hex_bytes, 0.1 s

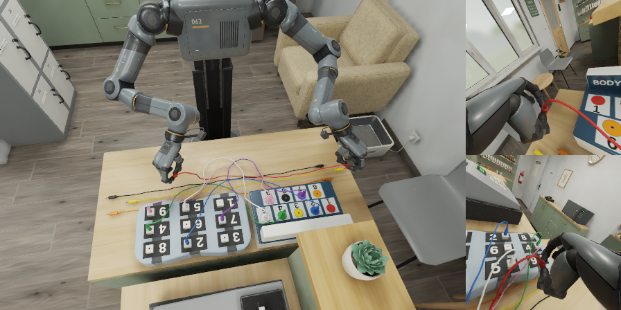R -186 780 407, 6 97 -25, -59 -16 -79, 0, tips 16 34 107, 25 57 109, 6 45 64, -14 43 56. L 443 790 465, 2 96 -26, -84 16 52, 0, tips 16 -34 107, 25 -57 109, 6 -45 63, -14 -43 56. Base. Camera 945, 2 84 54, 100 -3 0

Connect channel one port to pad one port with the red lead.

9007778458599308C9FFF80681A7ED8007ED7ED8008008008008008008C07E78467A491E72CFFF8057EC7F37FA8137ED800800800800800800800800800
